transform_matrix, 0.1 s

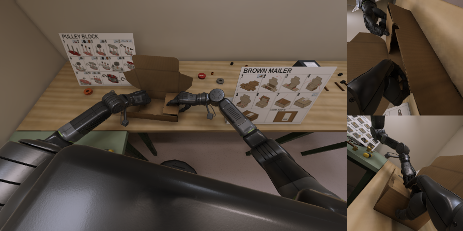R 409 95 62, -7 58 -82, -9 81 58, 47, tips 15 6 124, 15 91 125, 6 44 70, -10 41 64, -22 40 58. L 434 292 41, 60 30 -74, -42 91 2, 0, tips 17 -37 107, 19 -50 108, 6 -45 63, -10 -43 56, -21 -42 51. Base. Head 14 59. Camera 56 16 595, 49 12 -86, 24 -97 0
right matrix: -0.993 -0.095 -0.066 0.409 -0.115 0.810 0.575 0.095 -0.001 0.579 -0.815 0.062; gripper: 0.047; thumb: 0.015 0.006 0.124; index: 0.015 0.091 0.125; middle: 0.006 0.044 0.070; ring: -0.010 0.041 0.064; little: -0.022 0.040 0.058
left matrix: -0.675 -0.423 0.604 0.434 -0.300 0.906 0.299 0.292 -0.674 0.021 -0.739 0.041; gripper: 0.000; thumb: 0.017 -0.037 0.107; index: 0.019 -0.050 0.108; middle: 0.006 -0.045 0.063; ring: -0.010 -0.043 0.056; little: -0.021 -0.042 0.051
base: 0.000 0.000 0.000
head: 0.238 1.038

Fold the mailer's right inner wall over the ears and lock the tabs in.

right matrix: -0.994 -0.092 -0.065 0.407 -0.113 0.797 0.594 0.096 -0.003 0.597 -0.802 0.055; gripper: 0.046; middle: 0.006 0.043 0.072; little: -0.021 0.040 0.058
left matrix: -0.683 -0.422 0.596 0.432 -0.300 0.906 0.299 0.292 -0.667 0.025 -0.745 0.034; thumb: 0.022 -0.060 0.089; index: 0.024 -0.029 0.090; ring: -0.010 -0.042 0.056
head: 0.238 1.036
